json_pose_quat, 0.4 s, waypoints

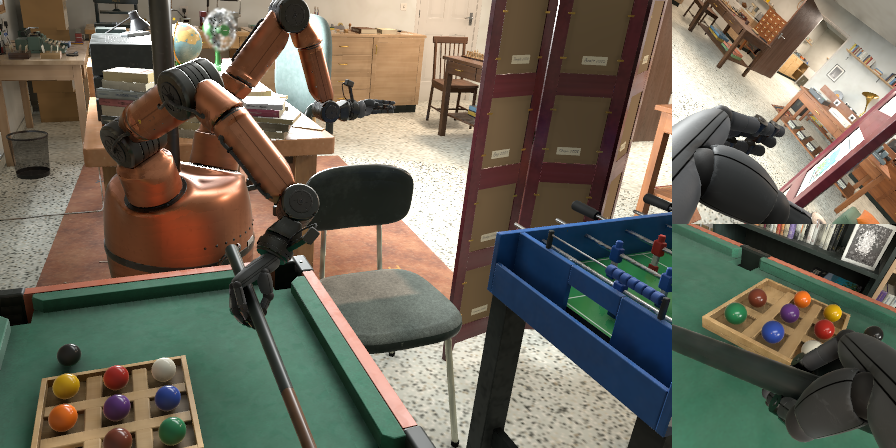R 544 -470 838, 40 -38 -84, -68 -74 1, 0, tips 12 39 100, 17 43 104, 4 42 102, -10 46 100. L 386 569 1005, 96 26 2, 26 -96 8, 81, tips 13 10 103, 18 -89 104, 3 -89 105, -11 -90 102. Camera 982 -1156 1359, -37 84 -39, 91 42 5
{"right": {"position": [0.544, -0.470, 0.838], "rotation": [0.107, 0.893, -0.347, 0.266], "gripper": 0.000, "thumb": [0.012, 0.039, 0.100], "index": [0.017, 0.043, 0.104], "middle": [0.004, 0.042, 0.102], "ring": [-0.010, 0.046, 0.100]}, "left": {"position": [0.386, 0.569, 1.005], "rotation": [0.065, -0.689, -0.123, -0.712], "gripper": 0.081, "thumb": [0.013, 0.010, 0.103], "index": [0.018, -0.089, 0.104], "middle": [0.003, -0.089, 0.105], "ring": [-0.011, -0.090, 0.102]}}

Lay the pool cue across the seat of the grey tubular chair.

{"right": {"position": [0.540, -0.467, 0.862], "rotation": [0.146, 0.857, -0.333, 0.364], "thumb": [0.017, 0.058, 0.089], "index": [0.016, 0.024, 0.095], "middle": [0.004, 0.036, 0.100], "ring": [-0.010, 0.045, 0.100]}}
